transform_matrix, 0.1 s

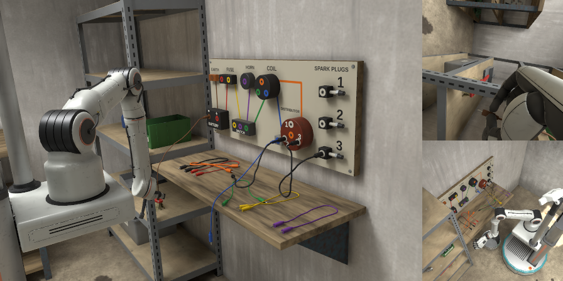R 489 486 635, 78 36 -51, -39 92 5, 0, tips 24 50 156, 26 77 157, 9 63 91, -14 59 81, -31 59 74. Base. Camera -118 -1049 1315, 49 83 -26, 85 -52 -7
matrix: -0.489 -0.394 0.778 0.489 -0.165 0.918 0.361 0.486 -0.857 0.048 -0.514 0.635; gripper: 0.000; thumb: 0.024 0.050 0.156; index: 0.026 0.077 0.157; middle: 0.009 0.063 0.091; ring: -0.014 0.059 0.081; little: -0.031 0.059 0.074
base: 0.000 0.000 0.000

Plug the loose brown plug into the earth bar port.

matrix: -0.489 -0.394 0.778 0.483 -0.165 0.918 0.361 0.486 -0.857 0.048 -0.514 0.650; thumb: 0.028 0.079 0.139; index: 0.031 0.052 0.140; middle: 0.009 0.064 0.089; ring: -0.014 0.061 0.080; little: -0.031 0.060 0.072
